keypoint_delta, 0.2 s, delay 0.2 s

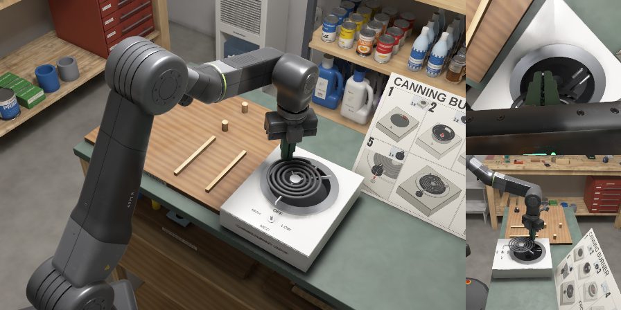R 136 842 872, -1 100 -2, 98 2 18, 3. Base. Camera 964, 1 70 72, 100 -1 0

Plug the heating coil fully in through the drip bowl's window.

R504525508502499493493499491 B500500500
